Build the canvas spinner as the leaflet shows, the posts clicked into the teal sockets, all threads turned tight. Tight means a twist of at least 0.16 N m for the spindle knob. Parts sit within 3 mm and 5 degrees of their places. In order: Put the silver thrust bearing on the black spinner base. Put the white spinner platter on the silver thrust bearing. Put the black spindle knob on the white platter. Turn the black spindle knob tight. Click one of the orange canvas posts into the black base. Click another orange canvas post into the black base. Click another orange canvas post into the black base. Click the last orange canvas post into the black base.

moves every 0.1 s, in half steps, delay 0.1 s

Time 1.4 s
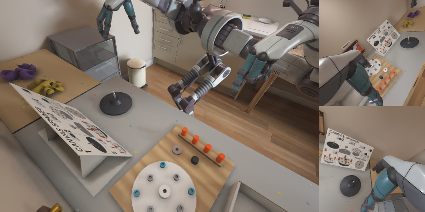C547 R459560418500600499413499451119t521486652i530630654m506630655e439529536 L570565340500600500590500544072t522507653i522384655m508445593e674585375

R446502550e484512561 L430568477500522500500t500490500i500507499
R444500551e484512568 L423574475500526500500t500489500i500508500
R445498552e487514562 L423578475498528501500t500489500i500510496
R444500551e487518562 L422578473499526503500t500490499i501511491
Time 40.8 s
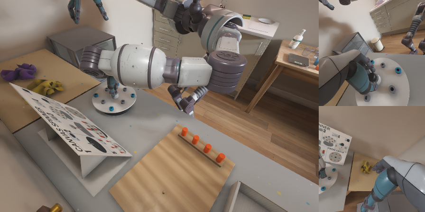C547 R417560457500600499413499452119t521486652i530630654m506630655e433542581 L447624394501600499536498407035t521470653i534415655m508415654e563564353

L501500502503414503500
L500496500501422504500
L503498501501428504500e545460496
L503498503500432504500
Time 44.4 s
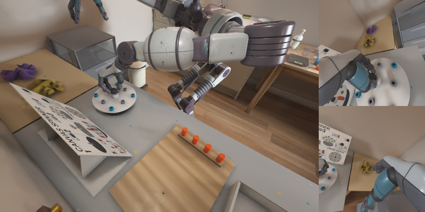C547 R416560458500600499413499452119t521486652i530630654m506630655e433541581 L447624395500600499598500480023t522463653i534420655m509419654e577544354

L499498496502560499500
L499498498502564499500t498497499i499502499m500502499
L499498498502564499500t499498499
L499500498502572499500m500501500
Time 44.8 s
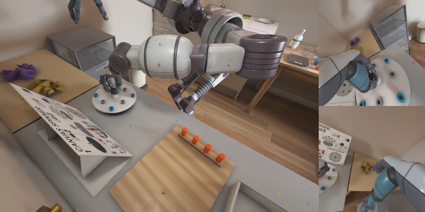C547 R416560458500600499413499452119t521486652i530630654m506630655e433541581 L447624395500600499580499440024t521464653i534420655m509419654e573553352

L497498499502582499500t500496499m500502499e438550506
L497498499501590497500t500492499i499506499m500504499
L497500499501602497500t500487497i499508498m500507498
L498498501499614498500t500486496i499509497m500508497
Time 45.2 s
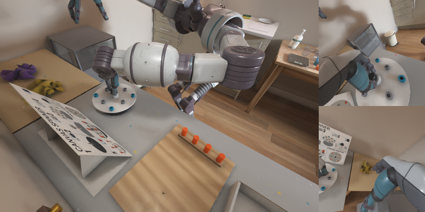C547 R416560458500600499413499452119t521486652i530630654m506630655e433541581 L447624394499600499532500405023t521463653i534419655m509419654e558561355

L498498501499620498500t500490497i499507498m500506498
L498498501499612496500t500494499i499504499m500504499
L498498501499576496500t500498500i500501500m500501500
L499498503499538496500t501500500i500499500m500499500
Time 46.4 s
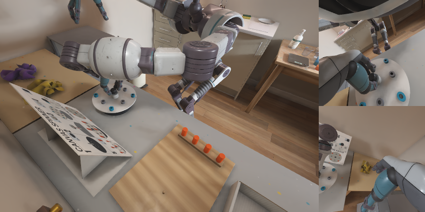C547 R416560458500600499413499452119t521486652i530630654m506630655e433541581 L447623395500600500446500416034t521468653i534415655m509414654e536562365

L502500499498414501500
L506500498501384502500
L504496499501376504500t500501500
L504498500503386503500
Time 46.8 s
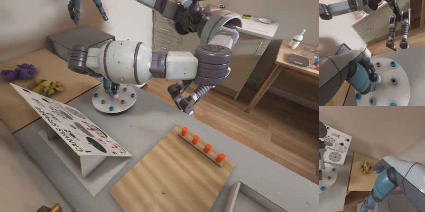C547 R416560457500600499413499452119t521486652i530630654m506630655e433542581 L447624394501600499505499400034t521469653i534414655m509414654e555561356

L503496503503400503500e600476472
L501500502501408504500
L501500502501420504500
L503500501501430504500e552464496
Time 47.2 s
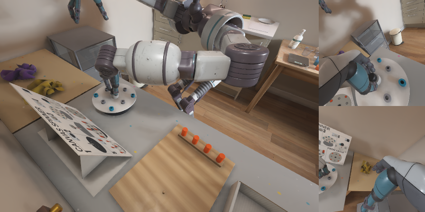C547 R416560458500600499413499452119t521486652i530630654m506630655e433541581 L447624395501600499569499428035t521470653i534414655m509414654e571554352

L501498502501434502500
L501500502501436502500
L501500502499438503500
L501500502499440503500e506446515
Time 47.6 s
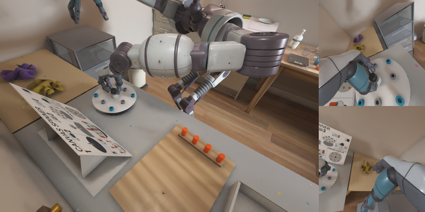C547 R416560458500600499413499452119t521486652i530630654m506630655e433541581 L447624395501600500595499468035t521470653i534414655m509414654e576543354

L501498502498442501500e498466511
L501500502500442500500e494504500
L501502502500434500500e488534492
L500502500498426501500e476558487
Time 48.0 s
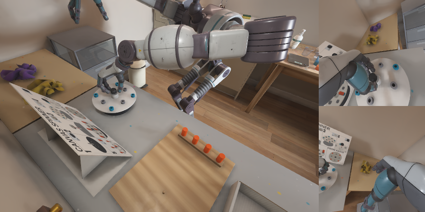C547 R416560458500600499413499452119t521486652i530630654m506630655e433541581 L447624395501600501599499510035t521470653i534414655m509414654e575542354

L498500501498422501500e458546496
L497500503498414501500e436516511
L497500503497404499500
L497500503497394499500e394474541
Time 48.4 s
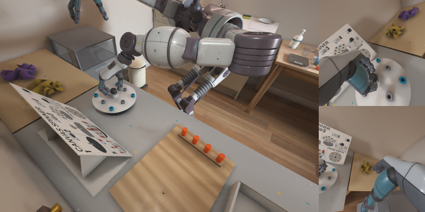C547 R416560457500600499413499452119t521486652i530630654m506630655e433541581 L447624395499600501576500565035t521470653i534414655m509414654e564547356

L497500503497386497500
L499502503497386497500e381490554
L498500501497392497500
L498500501497420497500t500498500i500504500m500503500e424514537
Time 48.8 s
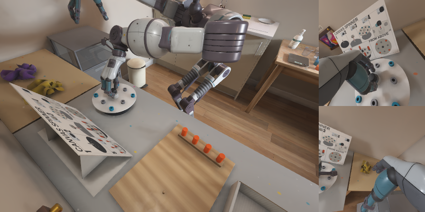C547 R416560458500600499412499452119t521486652i530630654m506630655e433541581 L447624395498600501507499600035t521470653i534414655m509414654e542544365

L501500502497460497500t500496500i500505500m500505500
Li500505500
Lt500497500m500503500
Lt500501500m501500500
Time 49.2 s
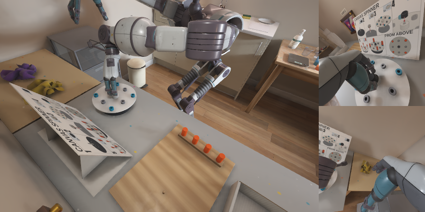C547 R416560458500600499413499452119t521486652i530630654m506630655e433541581 L447623395499600499480500598027t521467653i534419655m509419654e538546368

Lt501493499i499504499m500503499
Lt501484496i499508498m500507497
Lt502478494i498511497m499510496
L500500500502524499500t502480494
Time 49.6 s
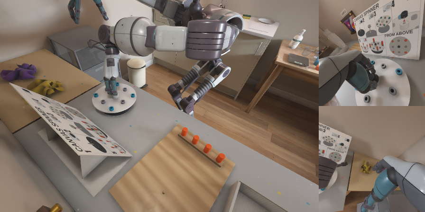C547 R416560458500600499413499452119t521486652i530630654m506630655e433541581 L447624395500600499480501598023t522464653i534422654m509420654e537546368

L500500500502570499500i499510497m499510497e555496471
L502498499500604500500t501482495m500509497
L504498499501616502500t501484496i499509498e610512447
L502500499503614501500t501485496i498507498m500507498
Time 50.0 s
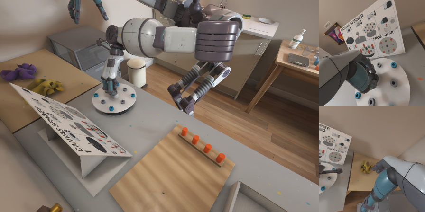C547 R416560458500600499413499452119t521486652i530630654m506630655e433541581 L447624395501600499532501595021t522463653i534423654m509421654e553546360

L502500499503608501500t501487496i498506498m500506498
L502500499503600501500t500491498i499504499m500504499e598530464
L502500499503588501500t500493498i499503499m500503499e576502481
L501500497504578500500t500494499e556464496
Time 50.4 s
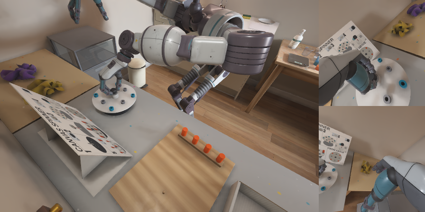C547 R416560458500600499413499452119t521486652i530630654m506630655e433541581 L447624395501600498589500546022t522464653i534422654m509421654e571548354

L501500497504572500500e539460503
L501498497504566500500t499493498i500505499e528478500
L501500497503562501500t499492498m500504499
L501500497503560501500
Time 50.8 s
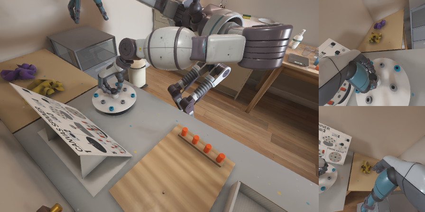C547 R416560458500600499413499452119t521486652i530630654m506630655e433541581 L447624395500600499600500497023t522464653i534421655m508420654e577543354

L501500497502560499500
L499500498504560499500t499493499
L499500498504562499500t499494499i499504499
L499500498502562499500t499495499m500503499
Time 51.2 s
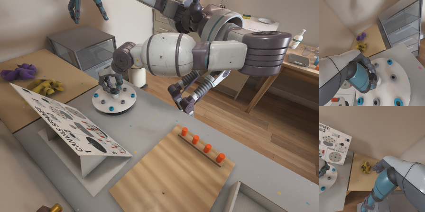C547 R416560458500600499413499452119t521486652i530630654m506630655e433541581 L447624395500600499589500454023t522464653i534422655m508421654e575551352

L499500498501568497500t499497499i499502499m501502499
L499500498501578497500t499498499m501501500
Re500500500 L499500498501588497500t499500500i499502500e426544512
L498500501501598497500t499498499i499503499m500503499
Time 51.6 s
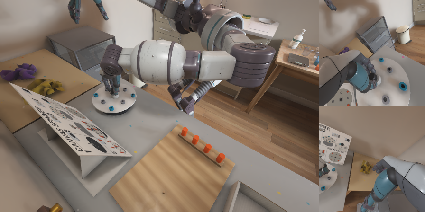C547 R416560458500600499413499452119t521486652i530630654m506630655e433541581 L447624395499600499554500416024t521464653i534420655m509420654e565560353

L498502501500610496500t499494499i499505499m500504499
L498502501500616496500i499506498
L498500501499614496500t500494499i499505499
L500500500499584496500t500498499i500502499m500501499
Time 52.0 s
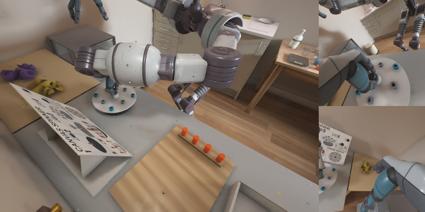C547 R416560458500600499413499452119t521486652i530630654m506630655e433541581 L447624395498600500478500402023t521464653i534421655m509420654e543563361

L500500500499546496500t500501500i500499500m500499500
L500500500499518496500i500499500
Lt500501500i500499500m500499500
L500500500t500502500i500499500m500499500
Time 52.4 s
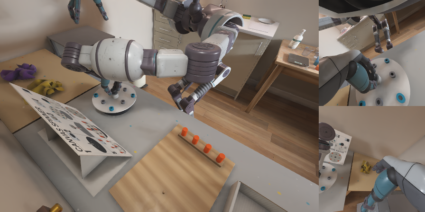C547 R416560458500600499413499452119t521486652i530630654m506630655e433541581 L447624395499600500449500414026t521465653i534419655m509418655e537563364

Lt500503500i500497500m500497500
Lt500504500i500496500m500496500
Lt500502500
Li500497500
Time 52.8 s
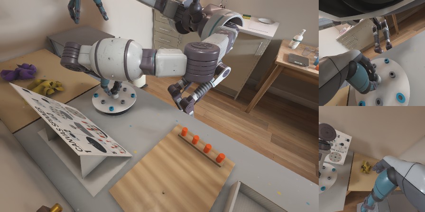C547 R416560458500600499413499452119t521486652i530630654m506630655e433541581 L446624395500600500450500414033t521469653i534416655m509415655e537563364

L502500499500474500500e520508486
L502500499500428500500t500501500i500499500
L504500499500394500500
L506498498501380502500
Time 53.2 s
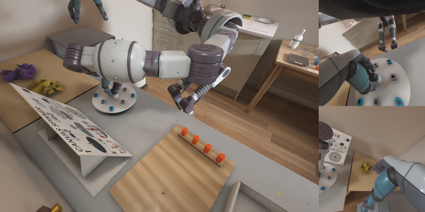C547 R416561458500600499413500452119t521486652i530630654m506630655e433541581 L446624395501600499480499402035t521469653i534414655m509414655e548563359

L504498499501384504500
L503496501501396504500e603482468
L501496502501406504500
L501498502503418503500
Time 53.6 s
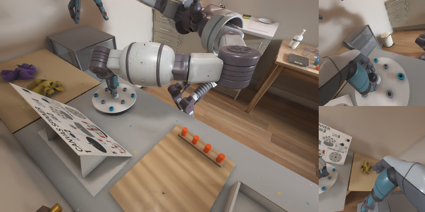C547 R417560458500600499413499452119t521486652i530630654m506630655e433541581 L447624395501600499556498417035t521470653i534414655m509414655e568558352

L503500501501428504500
L503500501501434504500
L503498501501436502500
L500498500501438502500e519446510
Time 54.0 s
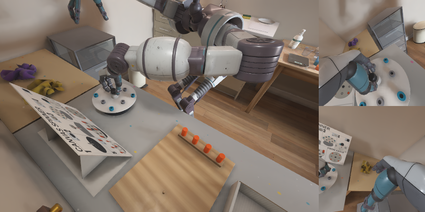C547 R416560458500600499413499452119t521486652i530630654m506630655e433541581 L447624395501600500590499456035t521470653i534414655m509414655e576548353

L499498503499440503500
L501500502498442501500e500464511
L501498502498440501500e496496501
L501500502498434501500e488536492
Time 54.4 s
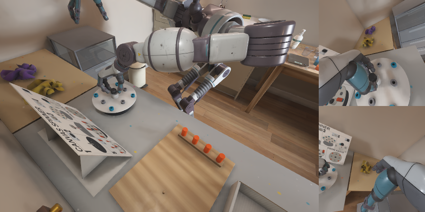C547 R416560458500600499413499452119t521486652i530630654m506630655e433541581 L447624395501600500600499498035t521470653i534414655m509414655e576541354

L498502501498426501500e476558487
L498502501498422501500e459556494
L498500501498412501500
L499500503498402501500e414486527
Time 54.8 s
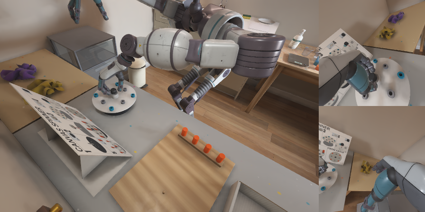C547 R416560457500600499413499452119t521486652i530630654m506630655e433541581 L447624395500600501587500549035t521470653i534414655m509414655e569550354

L497498503497392499500
L497500503497386499500e383484547
L496498501497386497500
L498502501497394497500e393486557
